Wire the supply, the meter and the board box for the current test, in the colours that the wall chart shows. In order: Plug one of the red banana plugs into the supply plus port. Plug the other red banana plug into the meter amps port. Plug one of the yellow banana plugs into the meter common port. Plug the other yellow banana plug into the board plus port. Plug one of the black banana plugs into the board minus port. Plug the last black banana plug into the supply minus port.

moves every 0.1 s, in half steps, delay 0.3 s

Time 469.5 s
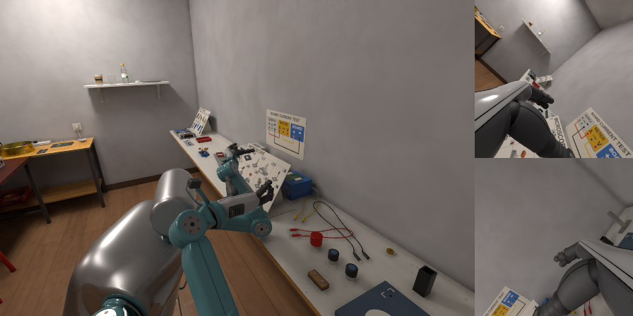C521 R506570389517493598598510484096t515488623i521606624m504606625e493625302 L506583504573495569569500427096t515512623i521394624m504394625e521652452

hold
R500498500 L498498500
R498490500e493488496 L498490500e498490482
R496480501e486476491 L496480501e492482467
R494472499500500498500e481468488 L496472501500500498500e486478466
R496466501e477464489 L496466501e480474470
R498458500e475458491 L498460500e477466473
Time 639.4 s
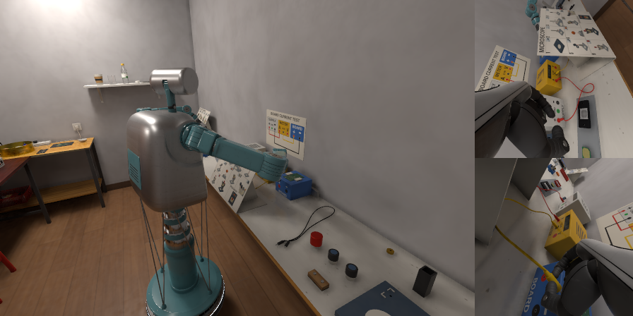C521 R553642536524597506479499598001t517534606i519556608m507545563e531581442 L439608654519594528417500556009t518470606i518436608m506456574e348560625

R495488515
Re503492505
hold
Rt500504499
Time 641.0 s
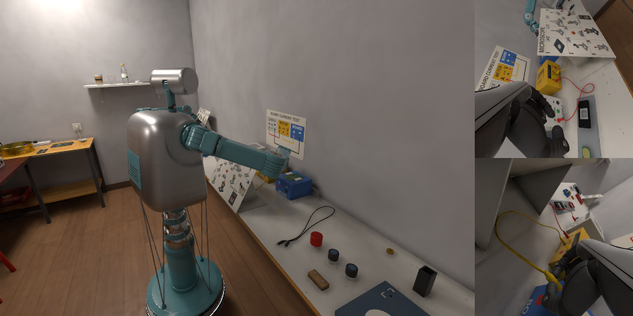C521 R551645545519598508458500591002t517534607i519556608m507545563e532585454 L439608654519594528417500556009t518470606i518436608m506456574e348560625

R500524500
hold
hold
Rt502504498
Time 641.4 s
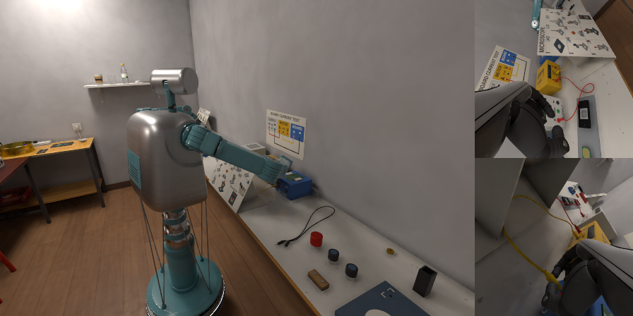C521 R551661545514599508456500590002t517534607i519556608m507545563e530592459 L439608654519594528417500556009t518470606i518436608m506456574e348560625

hold
R502500500501502498500
R504498501503506493500
R503498503504506491500
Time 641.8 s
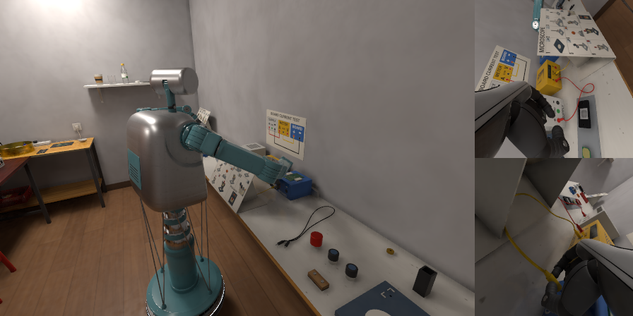C521 R551662545514599507456500590002t517534607i519556608m507545563e530592459 L439608654519594528417500556009t518470606i518436608m506456574e348560625

R503500505
R505504505
R506504507e503496512
R503502505
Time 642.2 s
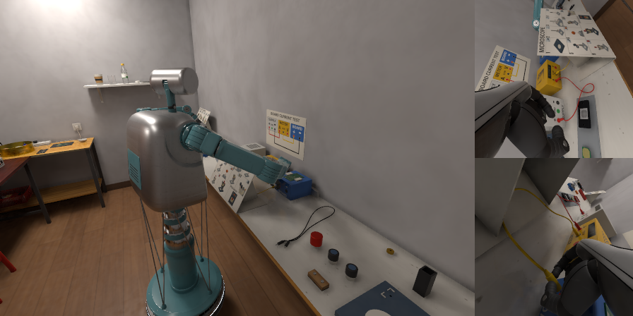C521 R552661545519598509459500591002t518534606i519556608m507545563e530592458 L439608654519594528417500556009t518470606i518436608m506456574e348560625

R503500505
R505502503
R509500504
Rt500505498i500496499
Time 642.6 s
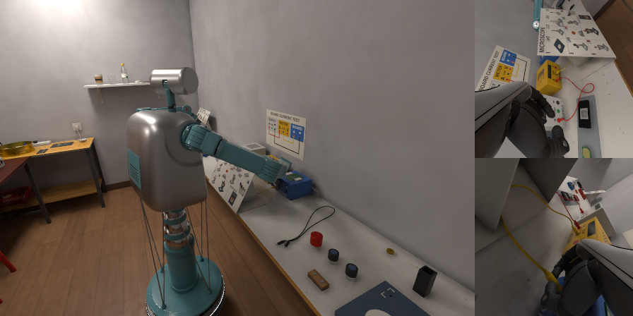C521 R553662546519598509459500591002t518534606i519556607m507545563e530592459 L439608654519594528417500556009t518470606i518436608m506456574e348560625

R507498503t499506497i500495498
Rt499507497
Ri501494497m500500499
Rt499508496i501493496
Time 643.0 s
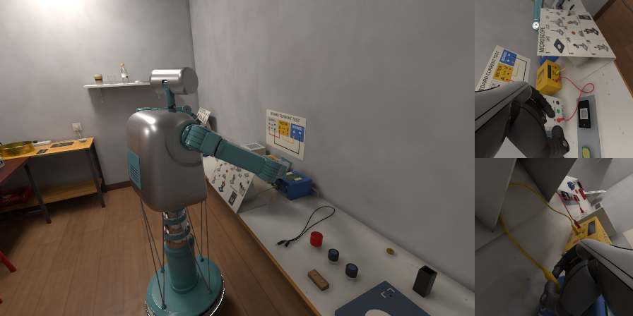C521 R553662547519598509459500591001t519534606i519556608m507545563e530592460 L438608654519594528417500556009t518470606i518436608m506456574e348560625

Ri502492496
R502498500
R495500497t499508496
R491500496
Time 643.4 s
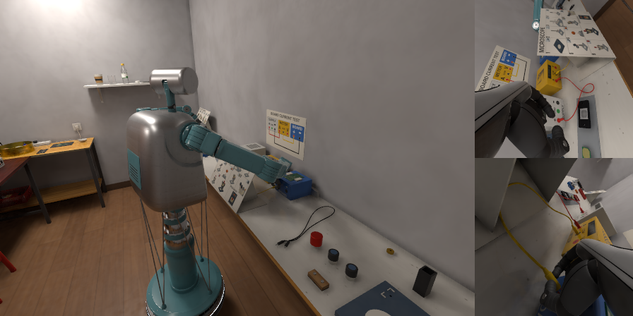C521 R554662547519598509459500591001t519535606i519556607m507545563e530592460 L438608654519594528417500556009t518470606i518436608m506456574e348560625

R488500495t500507496i500493496
R491500496t500504498i499496498
Rt500503498
Rm500500501
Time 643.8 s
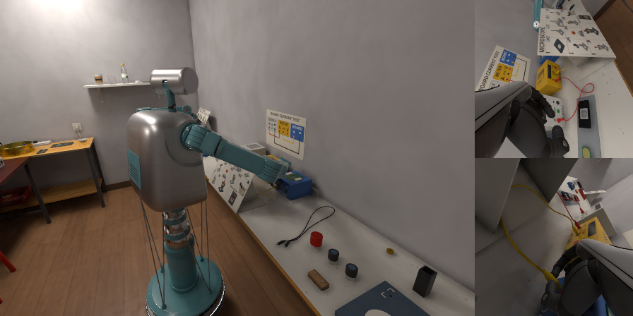C521 R552662546519598509459500591000t518535606i520556608m507545562e530592459 L439608654519594528417500556009t518470606i518436608m506456574e348560626

hold
hold
R502502501497500505500
R503502503496498509500
R505500503
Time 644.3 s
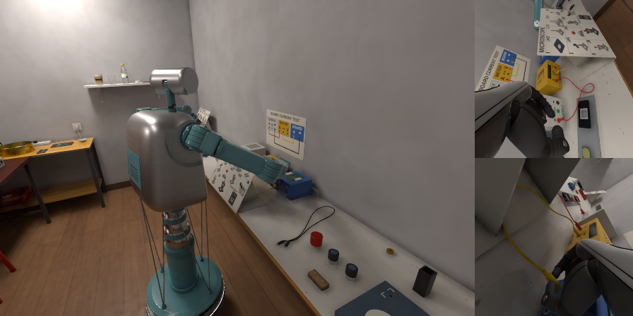C521 R552662546519598509459500591001t518535606i519556608m507545563e530592458 L439608654519594528417500556009t518470606i518436608m506456574e348560625

R505500503499498502500
hold
R504500501
R502498501
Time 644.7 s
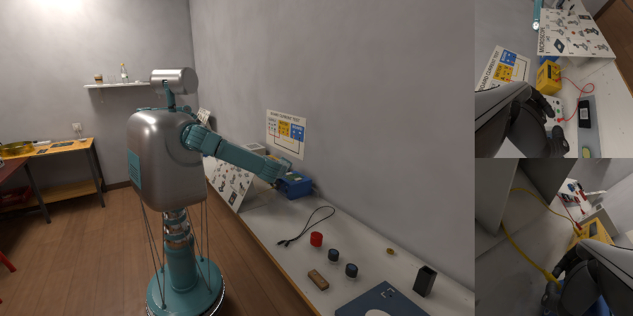C521 R552663546515599507458500591001t518535606i519556608m507545563e530592461 L439608654519594528417500556009t518470606i518436608m506456574e348560625

R502496501
R502496500
R503498497
R503502497
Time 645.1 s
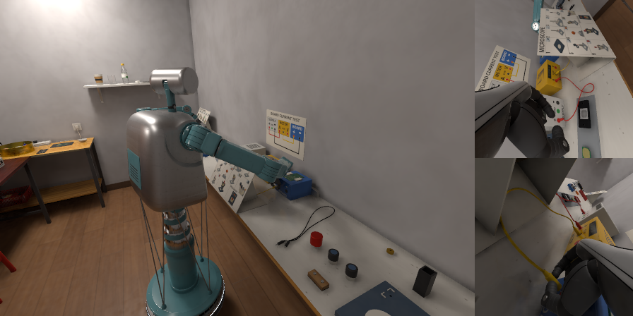C521 R553663547515599507458500591001t518535606i519556608m507545563e530592462 L439608654519594528417500556009t518470606i518436608m506456574e348560625

R502504500
R500504502
R499502504
R499498504
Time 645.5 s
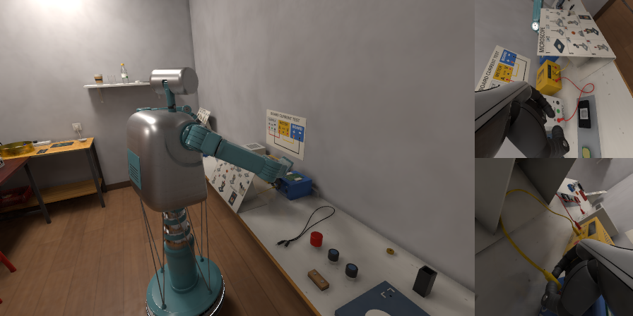C521 R553662546515599507458500591001t518535606i519556608m507545563e530592461 L439608654519594528417500556009t518470606i518436608m506456574e348560625

R500496502
R502496500
R503498497
R503500497
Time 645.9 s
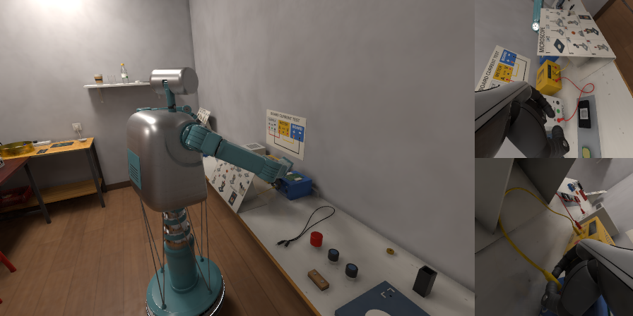C521 R553663547515599507458500591001t518535606i519556608m507545563e530592462 L439608654519594528417500556009t518470606i518436608m506456574e348560625

R504504499
R505502503
R505500505
Rt500504499i501495497
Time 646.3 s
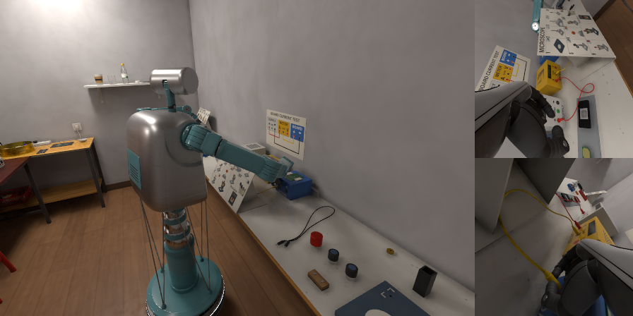C521 R554662547515599507458500591001t517535606i518556608m507545563e530592462 L439608654519594528417500556009t518470606i518436608m506456574e348560625

R504498501
R504498501t500506498i501494497
Rt500507497i501493496
Ri502492496m500500499
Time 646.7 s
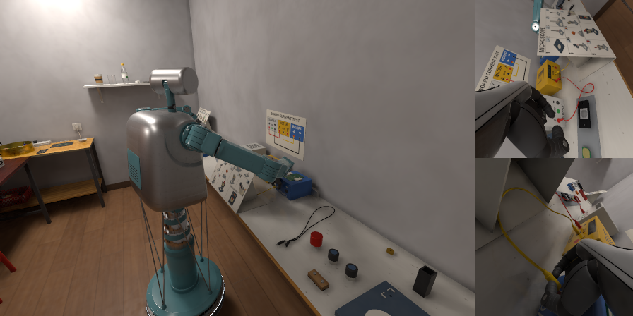C521 R554663547515599507458500591001t518535606i519556608m507545563e530593463 L438608654519594528417500556009t518470606i518436608m506456574e348560625

R504498501503502493500t500508496i502491495
R506498501508500482500
R506498501513500470500i501492495
R506496501516500465500
